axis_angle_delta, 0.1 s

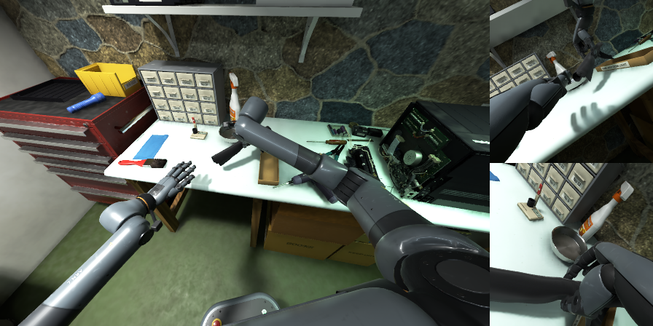R 683 -118 913, 0 1 -100, 100 -1 0, 13, tips 12 25 124, 25 63 126, 6 45 63, -14 43 56. L 530 135 831, 36 -41 -84, -74 42 -52, 27, tips 58 -103 74, 33 -141 99, 6 -153 102, -22 -144 96. Base. Head -11 46. Camera 130 -16 1355, 68 -14 -72, -20 -98 0

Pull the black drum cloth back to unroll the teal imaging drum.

right position: 0.0 2.1 0.0; rotation: 0.00 0.00 -1.00 8.0; gripper: 0.0; thumb: 0.6 2.1 -0.6; index: -0.2 -2.0 -0.7; middle: 0.0 0.0 0.0; ring: 0.0 0.0 0.0
left position: 0.0 0.0 0.0; rotation: -0.01 0.95 -0.30 0.1; gripper: 2.7; thumb: 0.0 0.0 0.0; index: 0.0 -0.2 -0.3; middle: 0.0 0.0 0.0; ring: 0.0 0.0 0.0
base: 0.0 0.0 0.0
